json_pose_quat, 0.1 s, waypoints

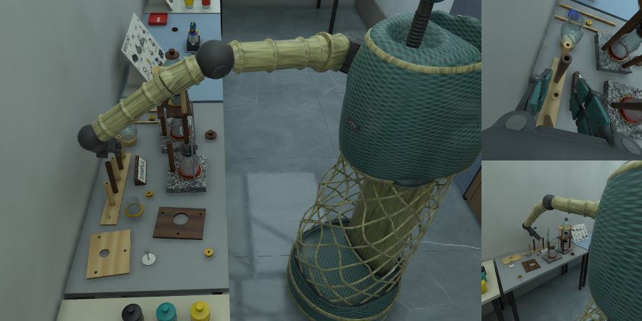R 932 -464 912, -25 -56 -79, -92 40 1, 44. Base. Camera 993 786 1972, -32 -65 -69, -91 42 2
{"arm": {"position": [0.932, -0.464, 0.912], "rotation": [0.274, 0.520, -0.789, 0.177], "gripper": 0.044}, "base": [0.000, 0.000, 0.000]}

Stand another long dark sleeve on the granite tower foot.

{"arm": {"position": [0.928, -0.478, 0.902], "rotation": [0.266, 0.531, -0.784, 0.180]}}
